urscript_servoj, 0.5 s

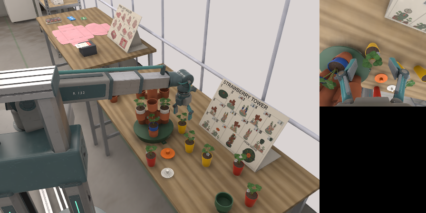R joints 73 79 120 121 0 -79 -25, 247 -657 820, 0 1 -100, -75 -67 0, 78. Torso joints 694. Base. Camera -874 -339 1729, 79 -14 -59, -18 -98 -2
servoj([1.2802, 1.3738, 0.120, 0.121, 0.0005, -1.3792, -0.4372])
rq_move(47)
set_torso([0.694])
set_base([0.000, 0.000, 0.0000])

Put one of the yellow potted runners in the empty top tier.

servoj([1.2817, 1.2982, 0.125, 0.127, 0.0040, -1.2958, -0.4396])
rq_move(135)
